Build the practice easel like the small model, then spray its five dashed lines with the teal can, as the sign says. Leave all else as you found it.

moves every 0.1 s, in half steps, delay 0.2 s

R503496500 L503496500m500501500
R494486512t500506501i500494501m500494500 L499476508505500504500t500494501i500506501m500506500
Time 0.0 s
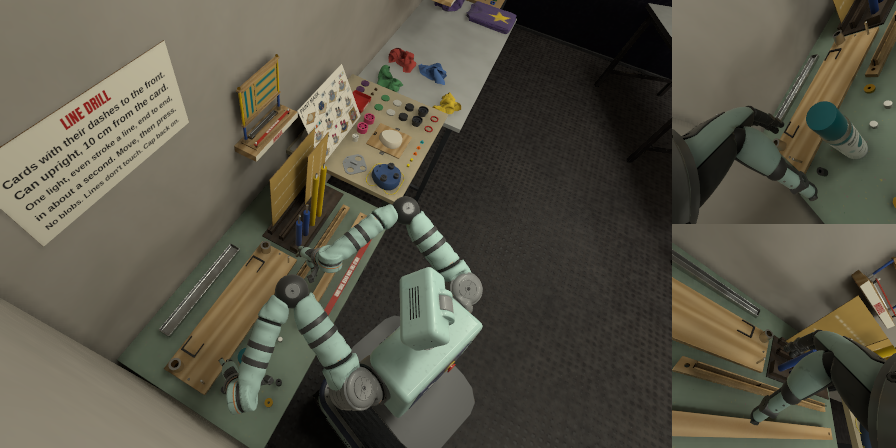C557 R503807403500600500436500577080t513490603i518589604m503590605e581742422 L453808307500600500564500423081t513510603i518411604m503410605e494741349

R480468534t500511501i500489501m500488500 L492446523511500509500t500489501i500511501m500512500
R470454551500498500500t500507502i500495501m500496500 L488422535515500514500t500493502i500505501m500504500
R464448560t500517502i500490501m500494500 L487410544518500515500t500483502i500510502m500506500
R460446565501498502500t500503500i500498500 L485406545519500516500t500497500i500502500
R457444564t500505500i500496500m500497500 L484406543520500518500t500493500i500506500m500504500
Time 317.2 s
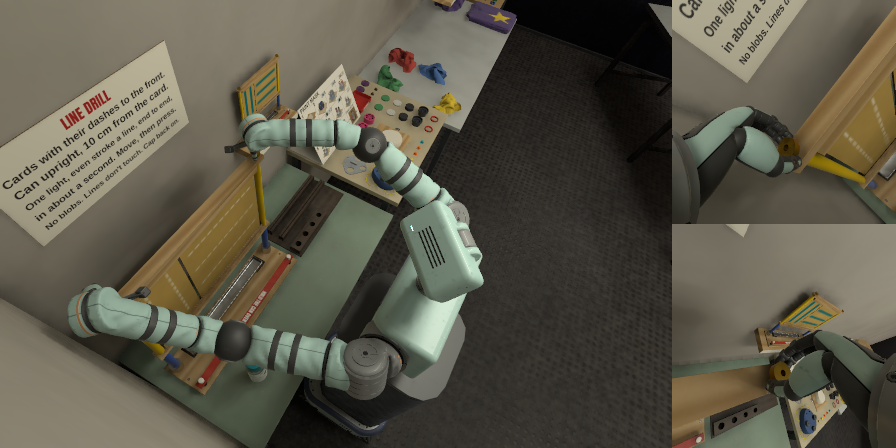C557 R459715448500600500480500598022t513523604i520557605m505559605e540675425 L393715325500600501579501438022t513477604i520442605m506442605e463720309

R504496502499442498500t500499500i500502500m500501500 L503496500497444500500t500502500i500499500
R507496503500404500500t500498500i500503500m500502500 L506496501500404500500t500502500i500498500m500498500
R510494503498388501500t500498500i500503500m500503500 L510492503498388501500t500502500i500498500m500497500
R510494503498384501500t499494500i500506500m500506500 L509494506498386501500t500506500i500495500m500495500
R504496502498384501500m500504500 L505496504498386501500i500496500m500497500
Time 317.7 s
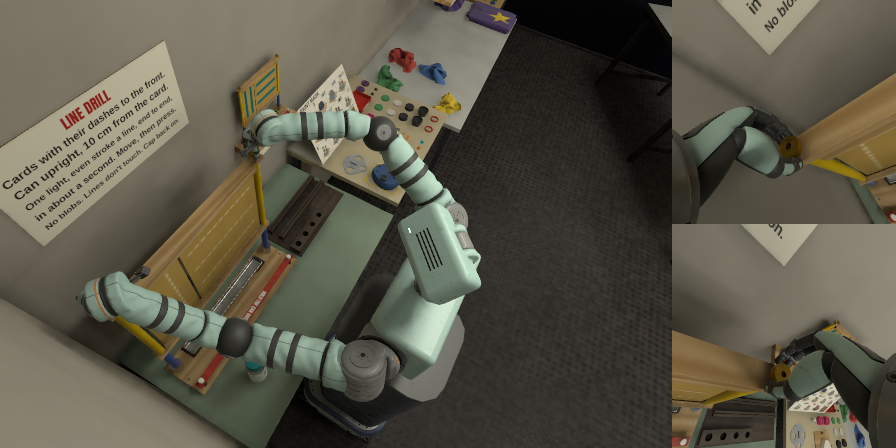C557 R458715448502600500435501576027t514520605i520559606m505561605e547673434 L392715324501600500599499484027t513480604i520440605m506440605e464723313

R500496500498388501500t499503500i500496500m500495500 L502498499498390501500t500497500i500504500m500505500
R500496500500402503500m500495500e489556522 L499498496498402501500i500505500m500505500
R502498496498412501500m500495500 L499498496498412501500m500505500
R503498493498432501500i500498500m500499500 L502498496498434501500
R504498495498466501500t501508498i499496499m500497499 L507498495498468501500t501490498i499504499m499504499
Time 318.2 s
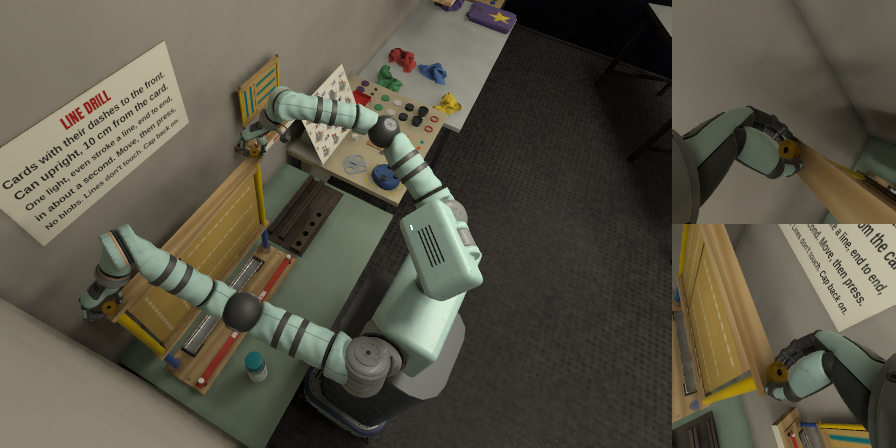C557 R459715449501600501401501486027t513520605i520558606m505560605e553686449 L392715325501600500566499575026t513480605i520441605m506441605e467715324

Rt501514496i499493498m500494498 Lt502484495i499507498m499508497
R506498498t501511497i499495498m500495498 Lt502483495i499507498
R504498499500518500500i499494498m500494498 L506498498500518500500i499507499m500509497
R504500499500552500500t500509498 L504500499502552499500t501486496
R504502499500578500500t500510498e531458505 L504502499502578499500t500488497i499506499m500507498e490584478
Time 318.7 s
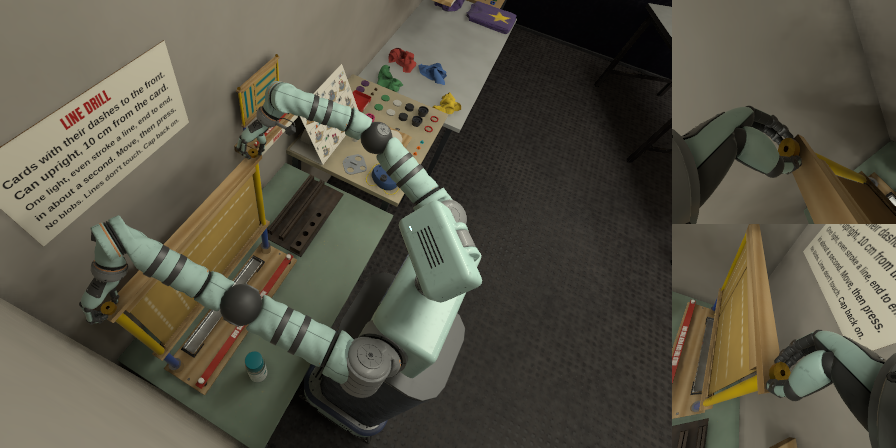C557 R459715448501600500406501465022t513523604i520557605m505559605e549690448 L392715325500600499549500587022t513477604i520443605m505442605e468704325

R504502499503596500500t501513497i499493499m500492498 L505504497500596500500t499489497i499504499m500505498
R503502498502608499500t501514496 L502504496500610500500t498491498i500503499m500504499
R499502498500614500500t501512496 L499502496502616499500t497492498i500502499m500503499
R497502500503616500500t501510497i499495499m499494499 L498502497502616499500t497493499i500501500m500502500e486512449
R498502504502616499500t501509498i500496499m499496499 L497502500502616499500
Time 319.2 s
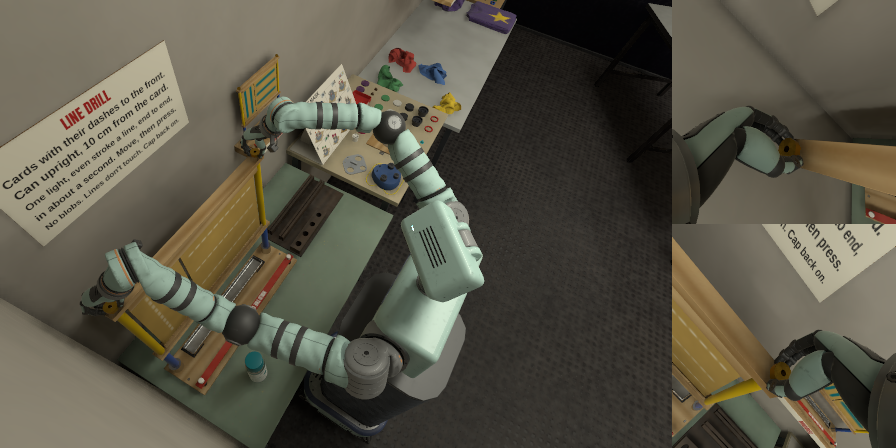C557 R460716448501600499411501546021t512524604i520556605m506559605e554678446 L393715325500600500598500522022t514478604i520444605m505443605e466723319

R501500504502614499500t501507498i500498499 L499502498502612499500t497494499
R502496503503576500500t500503500i500499500m500499500 L500498500500576500500t499498499i500501499m500501499
R504494502t500501500i499500500m501501500 L503492500t500501500m500500499
R508494504502468499500t500499500i499501500m501502500 L507490503500468500500t500501500i500500499m500499500
R510496503500416500500i500502500m501502500e554482567 L510492503500416500500t500502500i500499500m500498500
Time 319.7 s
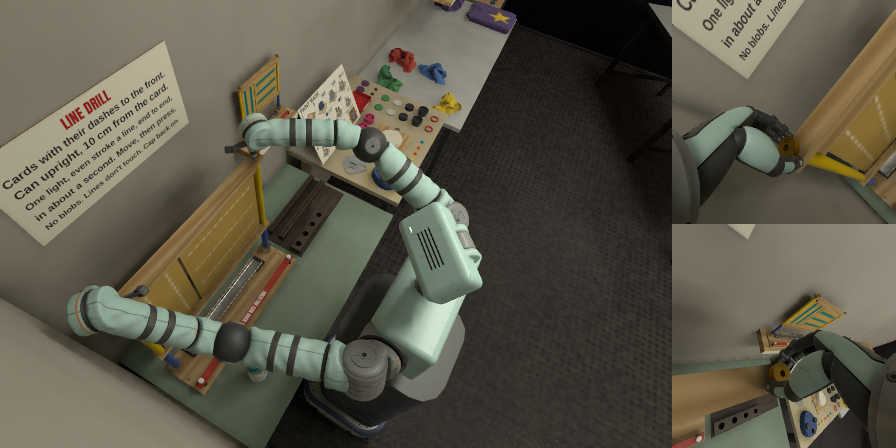C557 R458715448500600499479500598023t512522604i520556605m505558605e540675425 L392716325501600499579499439023t514479605i520442605m505443605e463720309

R511496502498390501500t499499500i500503500m500503500e564498585 L511492505500392503500t500502499i500498500m500497500
R510496500500384500500t499496500i500505500m500504500 L510494503498386501500t500505499i500496500m500495500
R504496499500384500500t499494500i500506500m500505500 L504496502500386500500t499505500i500495501
R499496498498384501500t500503500i500498500m499498500 L499500498498386501500t498499501i499500501m500501501
R496496498498394501500i500495500m499495500 L498500497498396501500t498495500i499504500m500504500
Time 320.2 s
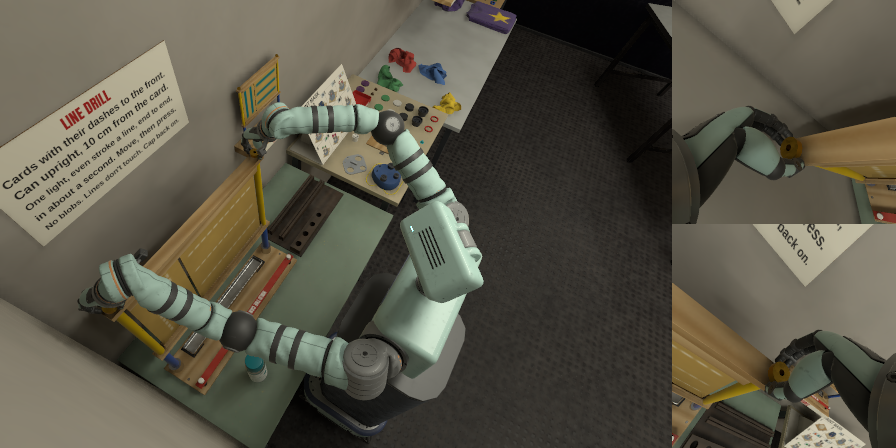C557 R460715448502600501408501540032t512518605i520561605m506563605e554677445 L393715325501600500596499529033t514484604i521439605m505438605e465722318

R499498498498408501500i500495500 L500498497498410501500t499494500
R502498496498420501500t500501500m500495500 L502496496498424501500t500497500i500501500m500501500
R507498495498452501500t500506498i500498499m500498499 L507496495498454501500t501492498i500503499m500503499
R507498495t501513496i499494498m500496498 L509496496498484501500t501485496i499506499m500506498
Rt500515496m500496498 L508498497t501484496i499508499m500507498
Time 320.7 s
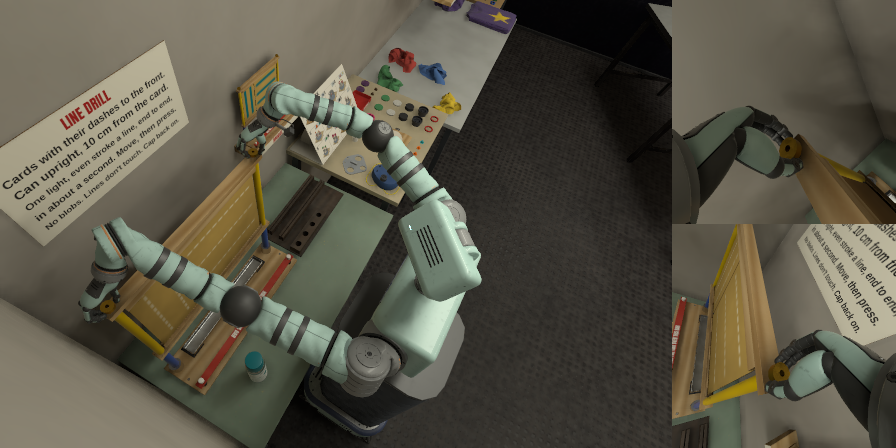C557 R458715449501600500406501466025t513521605i520557605m505558605e550689448 L392715325501600500551500586027t512480605i520441605m505441605e467707324

R505498497500506500500t500511497i499495499 L506498498500506500500i499507498
R504498499500538500500i499494499e520480508 L504500499502538499500t502485496i499508498m500508498
R503500500501570502500 L504502499502572499500t501486496
R503502498501590502500t501511497m500494498 L506504498500590500500m500507498e490588472
R503502498500604500500t502512497 L503504498500604500500t500487497i499507499m500505499
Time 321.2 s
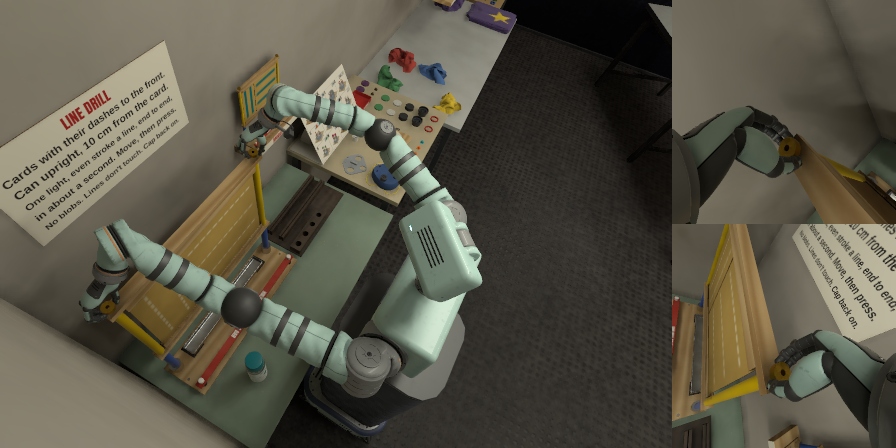C557 R459715448501600500402501482022t512524604i520557605m505559605e551688449 L392715325501600500564499577022t514477604i520443605m505443605e467709325

R500502497500612500500t502514496i499493498m500493498 L500504497502614499500t499488497i499506499
R497502500502614499500 L498502497502616499500t499489497
R497502502502614499500e440470410 L496502498502616499500t499491498i500505499m500504499e486500452
R500502503502616499500 L497502500502616499500t498492498i500504499m500503499
R501498502502594499500t501508498i500497499m500497499 L500500500502594499500t499495499i500502499m500502499
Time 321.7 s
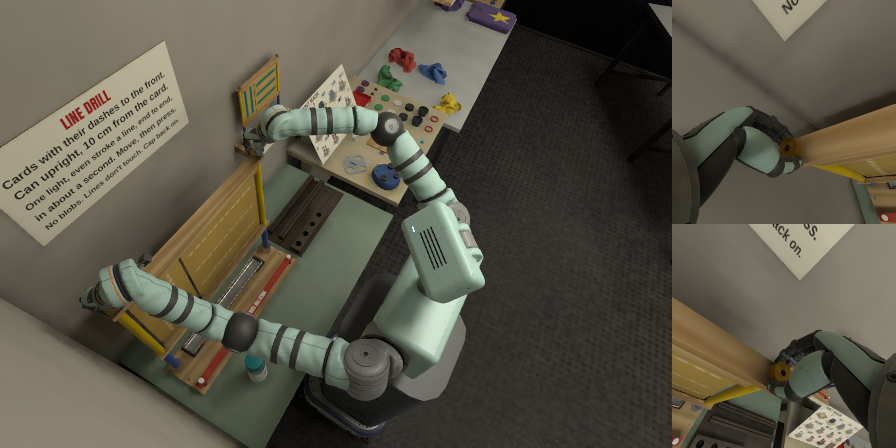C557 R459716448500600499432501574021t512523604i520556605m505558604e551674440 L393715325500600500599500487022t514478604i520443605m505443605e465725316

R503494500502548499500t500501500i500499500m499500500 L503496500500548500500t500499500i499500500m500501500
R504494502502492499500t500499500i500501500m500501500 L504494502500492500500t500501500i499499500m500499500
R508496504500434500500t500499500i500502500m500502500 L508494504500434500500t500502500i499499500m500498500
R511496502500396500500t500499500i500503500m500503500 L510494503500398500500t499502500i500498500m500498500
R510494500498384501500t499498500i500503500m500503500e561514587 L510494503498388501500t500502500i500497500m500497500
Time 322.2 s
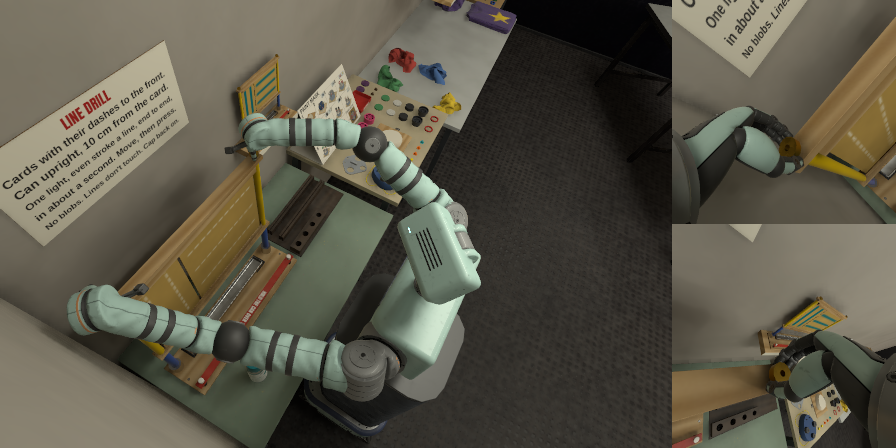C557 R458715448501600500468500595024t512521604i520557605m505559605e541674425 L391716325501600500586499449025t514480605i520441605m506442605e463720310

R507494500498384501500t499494500i500505500m500505500 L506496501498384501500t499505500i500495500m500495500
R502496499498384501500t500494500i500505500m500503500 L502498499498384501500
R499498498498390501500t501503500i500496500m500496500 L499498498498392501500t499496500i500505500m500504500
R499498498498402501500i500496500m500496500 L498498497498404501500i501505500m500504500
R500496497498412501500m500496500 L501498494498414501500m500505500
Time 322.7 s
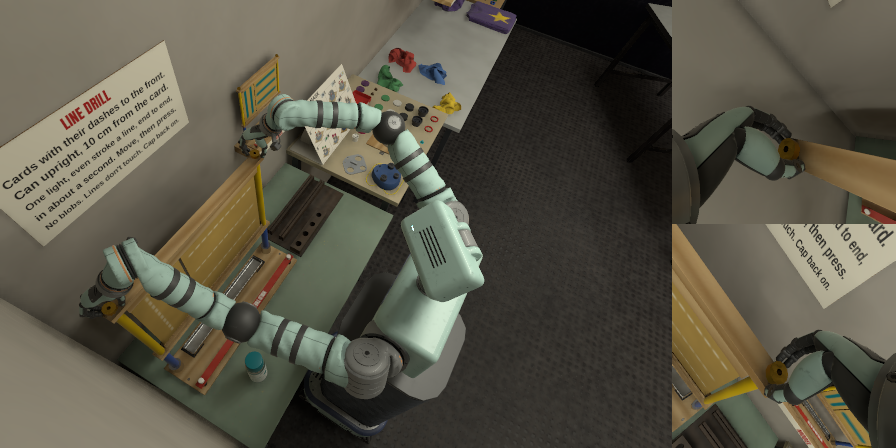C557 R459715448502600500402501518035t512516604i520563605m505565605e555679446 L393715325501600500586499550035t513484605i519436605m506437605e466721320

R502498496500438503500t500498500m500496500 L505496497498440501500t500496499i500501500m500501500
R505498494500474503500t500497500i500501500 L508496497498474501500t501490498i499504499m500504499
R507496495500494500500t500501500m500501500 Lt502483495i499508498m499508497
Rt501510498i499497499m500499499 Lt502482495i499509498m499509497
R503500498500524500500t501518496i499493499m500496498 L506500498500524500500i499509498m499510497
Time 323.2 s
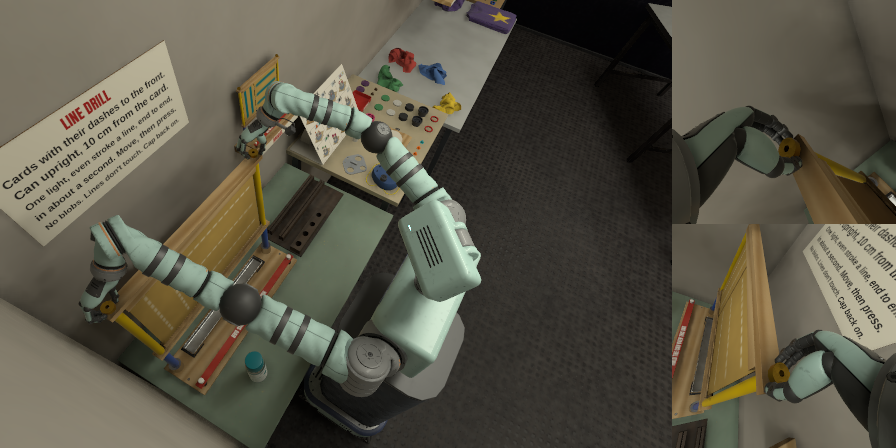C557 R459715448500600500407500463027t513518604i520559605m505558605e550690448 L392715325501600499548500588024t513478604i520442605m506441605e468703324

R502502499500560500500t502519494i499491498m500493497e530468511 L504502499502560499500t501485496i499508498m500509497e490584492
R504502499500584500500m500493498 L504502499502584499500t500488497i499506499m500508498
R503502498500598500500t502516495i499491498m500492498 L504504499500600500500t499489497i499505499m501505498
R502502496500608500500 L503504498500610500500t498491497i499504499
R500502497502614499500 L499502496502614499500t498493498i499503499m501503499e487530450
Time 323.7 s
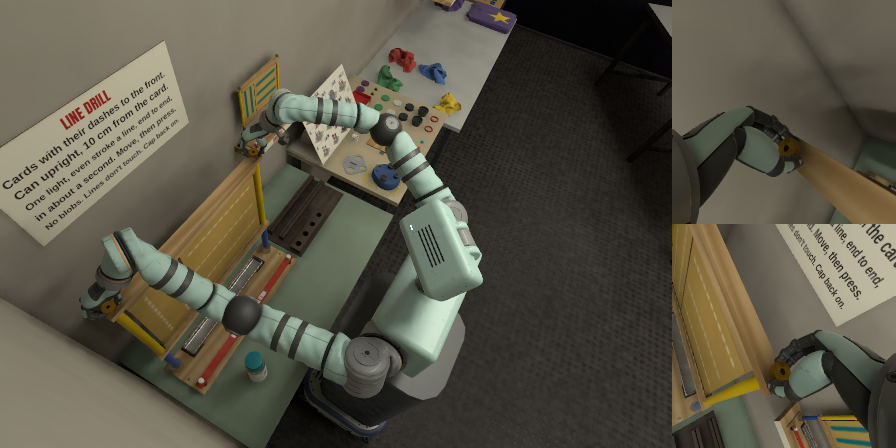C557 R459716449501600500401501510021t512524604i520557605m505559604e554684449 L393715325501600500583500556021t514477604i520443605m505443605e466717323

R497502500502616499500t503516495i498492498 L498502497502616499500t498494498i500502499
R497502502502616499500 L496502498502616499500t498493498
R500502503502608499500t503515496i498493498 L497502500502608499500t498490498i500504500m500504499
R501502502503566500500t502514496m499494498 L501500502500568500500t498487496i499506499m500506498
R503500500502522499500 L504500502500524500500t498485496i499507499m499507498
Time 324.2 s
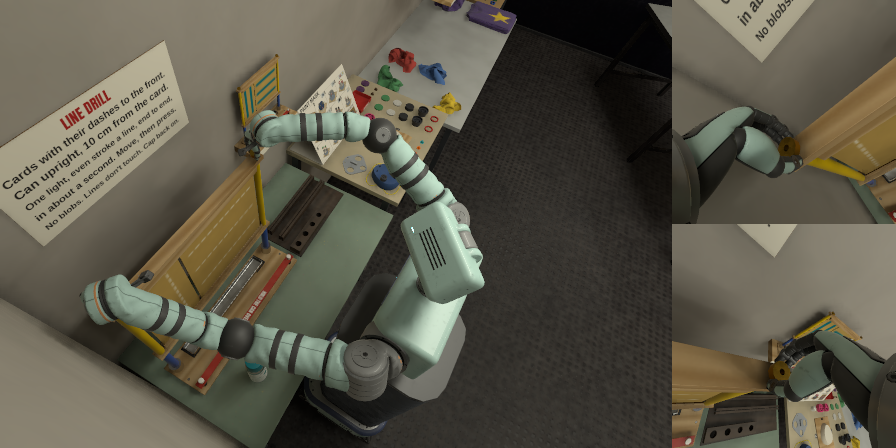C557 R459716448500600499461501592021t513523604i520557605m506558604e546673432 L393716325501600499589499455022t514478604i520443605m506443605e464723312

Ri499494499m500495499 Lt498486496
Rt501514496m500495499 Lt497488497i499506498m500506498
R507500500500500500500 Lt497489497
R503502498 Lt497490498i499505499
Rt501513497 Li499504500m500505499
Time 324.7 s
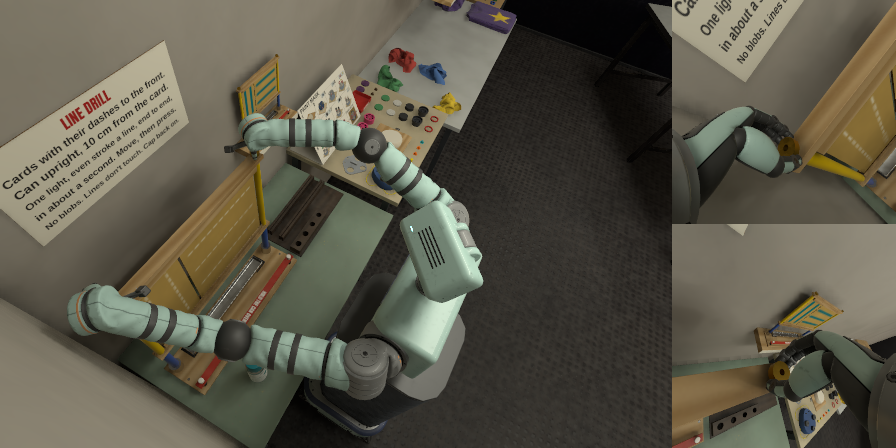C557 R459716449500600500480500598022t513523604i520557605m505558604e539675424 L393716326500600499578499438021t514477604i520443605m505442605e463720310

Rt501512497i499495499 Lt498490498
Rm500496499 Lt497491498i499504499
Rt501512497 Lt497493498i499503499m500504499
R506500501t501507498i500497499m500498499 L503498500t498496499i500502499m500502499
R506498501t500501500i500499500m500499500 L504496499501502502500t500499500i500501500m500501500
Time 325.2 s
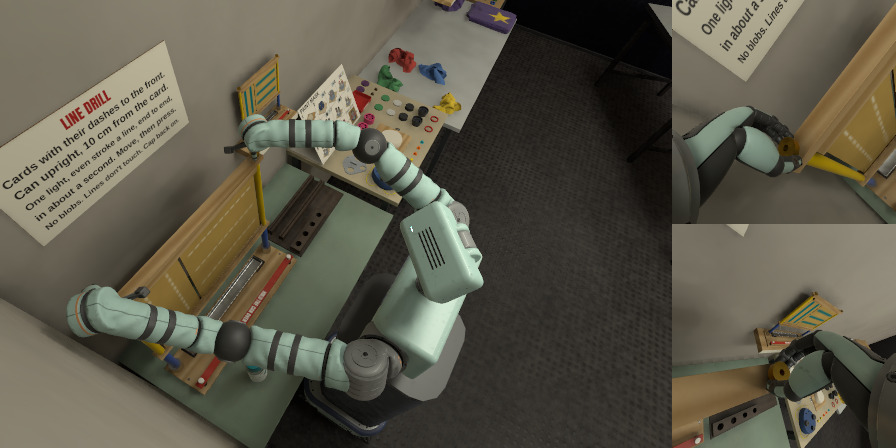C557 R459716448500600501480499598022t513523604i520557605m505558604e539675424 L393716325500600500578499438022t513477604i520443605m506442605e463720309

R506496501497482500500t500499500i500501500m500501500e512490511 L504494499501484502500t500501500i500499500m500499500
R506496501497438500500t500499500i500502500m500502500 L503494500500438500500t500501500i500498500m500499500
R507498503499400498500t500499500i500503500m500503500 L506494501500400500500t500502500i500498500m500498500
R508498501498384501500t499498500i500503500m500503500 L509494506500388500500t500502500i500498500m500497500
R508496501498382501500t499494500i500505500m500505500 L507494507500386500500t500506500i500495500m500495500
